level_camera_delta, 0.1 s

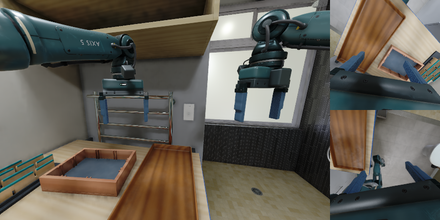R 251 68 292, 0 100 0, 98 0 22, 110. L -123 91 343, 0 100 0, -97 0 -22, 110. Base. Head -13 10. Camera 392, 0 18 98, 100 0 0

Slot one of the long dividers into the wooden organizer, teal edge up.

R500500500 L500500500 B518526466
